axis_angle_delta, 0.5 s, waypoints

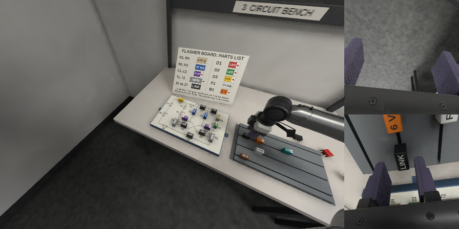R 318 -505 59, 0 0 -100, -62 79 0, 34. L 526 452 264, 0 0 -100, 64 -77 0, 94. Base. Head -25 52. Camera 228 -32 555, 56 -26 -79, -42 -91 0

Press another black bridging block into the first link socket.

right position: 0.0 0.0 -2.4; rotation: -0.05 0.19 -0.98 0.5; gripper: 2.8
left position: 0.0 0.0 0.0
base: 0.0 0.0 0.0
